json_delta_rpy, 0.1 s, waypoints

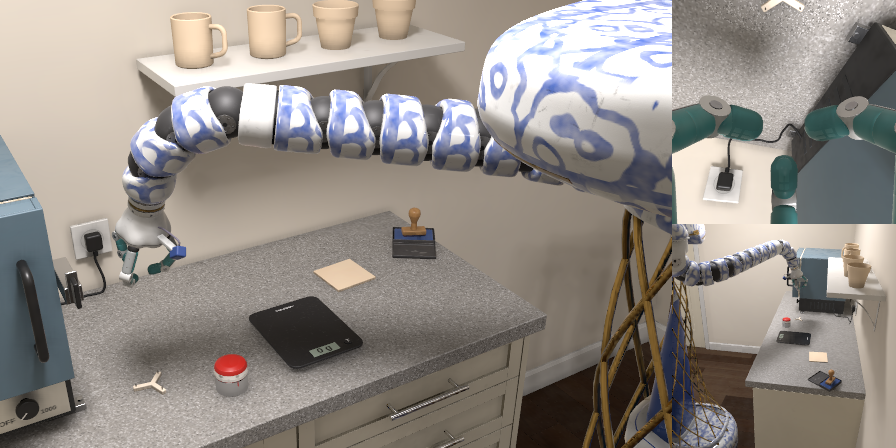R 676 529 251, 28 11 -95, 16 97 16, 30, tips 0 -23 133, 20 11 133, -20 12 133. Camera -514 823 933, 77 -45 -45, -51 -86 0

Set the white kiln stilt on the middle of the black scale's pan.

{"arm": {"position": {"x": 0.5, "y": -0.3, "z": -27.1}, "thumb": {"thumb_x": 0.0, "thumb_y": 0.6, "thumb_z": 0.2}, "index": {"index_x": 0.1, "index_y": -0.5, "index_z": 0.2}, "middle": {"middle_x": -0.2, "middle_y": 0.6, "middle_z": 0.2}}}
